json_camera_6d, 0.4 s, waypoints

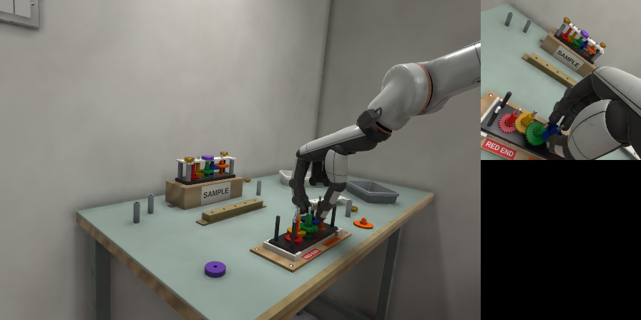R 155 102 620, -12 97 21, -66 -23 71, 18, tips 22 46 177, 34 85 178, 8 86 178, -14 58 89, -30 56 80. Base. Camera 1065, 7 -98 -17
{"arm": {"position": [0.155, 0.102, 0.620], "rotation": [-0.742, 0.055, -0.668, -0.660, -0.234, 0.714], "gripper": 0.018, "thumb": [0.022, 0.046, 0.177], "index": [0.034, 0.085, 0.178], "middle": [0.008, 0.086, 0.178], "ring": [-0.014, 0.058, 0.089], "little": [-0.030, 0.056, 0.080]}, "base": [0.000, 0.000, 0.000]}

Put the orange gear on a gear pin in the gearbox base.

{"arm": {"position": [0.156, 0.094, 0.618], "rotation": [-0.742, 0.055, -0.668, -0.660, -0.234, 0.714], "gripper": 0.019, "thumb": [0.022, 0.047, 0.176], "index": [0.033, 0.086, 0.178], "middle": [0.008, 0.087, 0.178], "ring": [-0.014, 0.057, 0.093], "little": [-0.030, 0.056, 0.084]}, "base": [0.000, 0.000, 0.000]}
